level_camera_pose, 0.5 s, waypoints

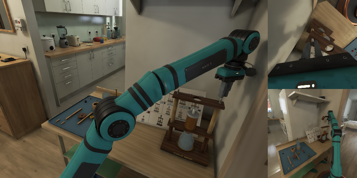R 409 285 561, 0 100 0, -94 0 -33, 14. Base. Camera 676, 2 44 90, 100 -4 0
R602571390500600500406500467014 B500500500

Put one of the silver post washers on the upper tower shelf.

R602573390500600500406500466007
